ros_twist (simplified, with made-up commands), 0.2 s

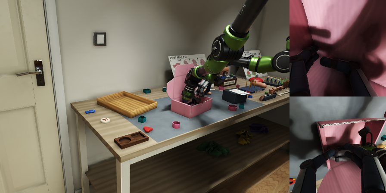R 543 -76 889, 11 43 -90, -20 89 40, 23, tips 0 -16 143, 12 24 146, -12 24 147. L 592 -27 793, 25 -42 -87, -5 89 -45, 13, tips 0 -26 116, 12 -56 147, -12 -56 147. Base. Camera -257 910 1277, 78 -54 -32, -56 -83 3

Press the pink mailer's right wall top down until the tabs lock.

right_twist: {linear: {x: 0.000, y: 0.000, z: 0.000}, angular: {x: 0.00, y: 0.00, z: 0.00}}
right_gripper: {position: 0.050}
right_thumb: {thumb_x: 0.000, thumb_y: -0.022, thumb_z: 0.000}
right_index: {index_x: 0.000, index_y: 0.000, index_z: 0.000}
right_middle: {middle_x: 0.000, middle_y: 0.000, middle_z: 0.000}
left_twist: {linear: {x: 0.000, y: 0.000, z: 0.000}, angular: {x: 0.02, y: 0.00, z: 0.00}}
left_gripper: {position: 0.019}
left_thumb: {thumb_x: 0.000, thumb_y: 0.000, thumb_z: 0.000}
left_index: {index_x: 0.000, index_y: 0.000, index_z: 0.000}
left_middle: {middle_x: 0.000, middle_y: 0.000, middle_z: 0.000}
cmd_vel: {linear: {x: 0.000, y: 0.000}, angular: {z: 0.00}}
